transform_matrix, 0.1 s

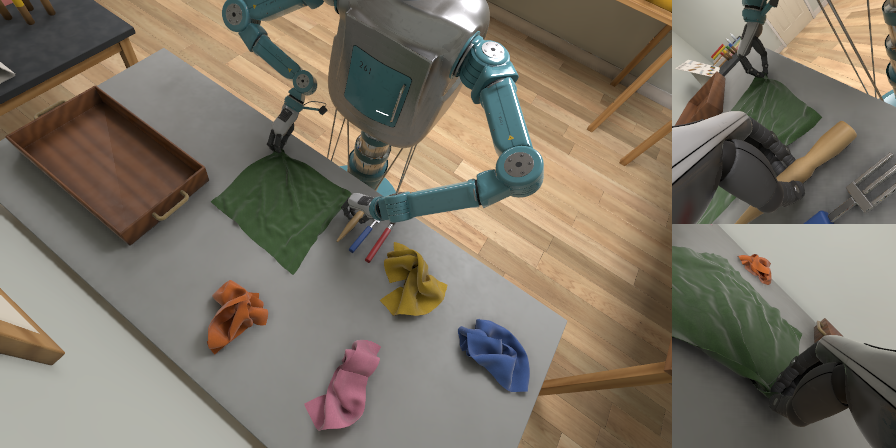R 351 -186 824, 21 0 -98, 98 0 21, 0, tips 16 43 122, 21 56 124, 5 57 123. L 402 169 833, 0 0 -100, 0 100 0, 17, tips 15 -29 124, 21 -61 126, 4 -62 125. Base. Camera 949 357 1792, -44 -20 -87, -60 79 12
right matrix: -0.004 0.978 0.211 0.351 1.000 0.004 0.002 -0.186 0.001 0.211 -0.978 0.824; gripper: 0.000; thumb: 0.016 0.043 0.122; index: 0.021 0.056 0.124; middle: 0.005 0.057 0.123
left matrix: -1.000 -0.005 -0.002 0.402 -0.005 1.000 -0.004 0.169 0.002 -0.004 -1.000 0.833; gripper: 0.017; thumb: 0.015 -0.029 0.124; index: 0.021 -0.061 0.126; middle: 0.004 -0.062 0.125
base: 0.000 0.000 0.000

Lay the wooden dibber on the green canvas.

right matrix: -0.004 0.977 0.211 0.351 1.000 0.004 0.002 -0.186 0.001 0.211 -0.977 0.824; thumb: 0.017 0.047 0.120; index: 0.021 0.051 0.122; middle: 0.005 0.056 0.123
left matrix: -1.000 -0.031 -0.002 0.405 -0.031 1.000 -0.004 0.166 0.002 -0.004 -1.000 0.853; gripper: 0.002; thumb: 0.016 -0.042 0.121; index: 0.021 -0.053 0.123; middle: 0.004 -0.058 0.124
